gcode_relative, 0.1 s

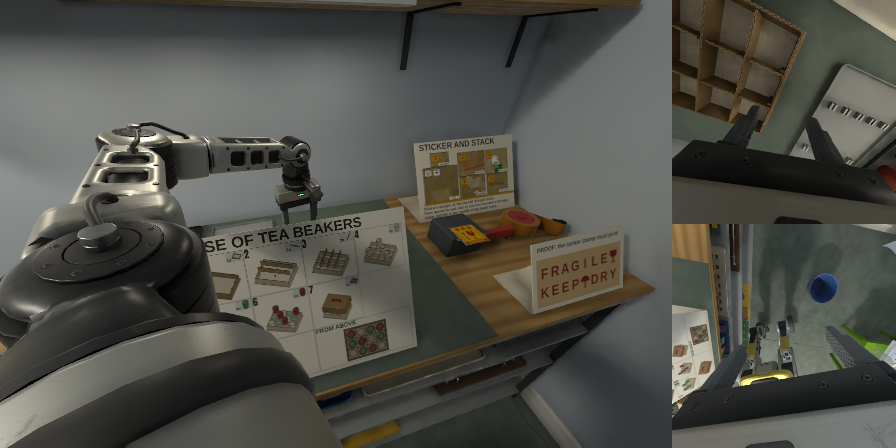R 358 -186 398, 0 0 -100, 0 -100 0, 110. L 358 572 115, 1 3 -100, -98 21 0, 66. Base. Head 52 36. Camera 94 69 524, 49 63 -59, 79 -61 0

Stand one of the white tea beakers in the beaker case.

T2 G91 G1 X-20.5 Y11.1 Z0.1 A0.5 B-0.2 C3.1 S66.4
